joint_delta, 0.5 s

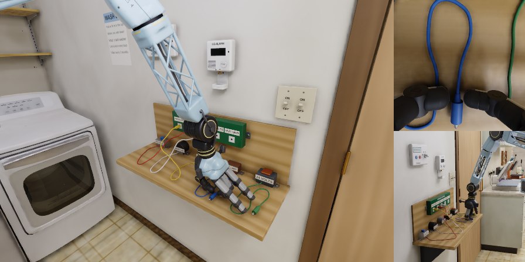R joints -14 65 4 91 -21 14 84, 784 217 9, 20 4 -98, 65 -75 10, 15, tips 0 -23 158, 30 123 158, 0 15 160, -30 125 157. Torso joints 747. Camera 642 -366 504, 12 92 -38, 99 -15 -4

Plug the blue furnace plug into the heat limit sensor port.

R500501499499500500500485t500508500i500502498m500491500r500499500
